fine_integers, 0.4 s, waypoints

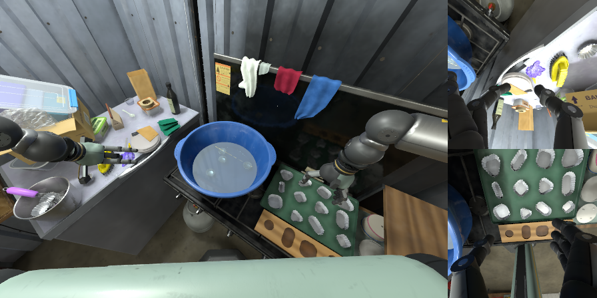R 366 -378 982, 0 -1 -100, -59 -81 1, 99, tips 0 -59 145, 23 58 147, 0 58 147, -23 58 147. L 499 441 1034, 48 2 -87, -5 100 0, 40, tips 0 30 145, 23 -103 129, 0 -28 147, -23 -103 129. Base. Head -2 50. Camera 130 -2 1518, 64 -2 -77, -3 -100 0
36631,-37776,98230,29833,-9660,16,9914,0,-5896,14547,2303,5788,14690,0,5788,14690,-2303,5788,14690,49875,44056,103391,-710,26342,149,4011,0,2986,14481,2303,-10254,12887,0,-2795,14659,-2303,-10252,12889,0,0,0,-334,8743

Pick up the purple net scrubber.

36633,-37778,98218,29832,-9661,29,9937,0,-5910,14539,2303,5804,14691,0,5804,14691,-2303,5804,14691,52889,49570,97087,-857,26177,321,4008,0,3002,14490,2303,-10261,12879,0,-2819,14631,-2303,-10258,12881,-3,8,0,-332,8741
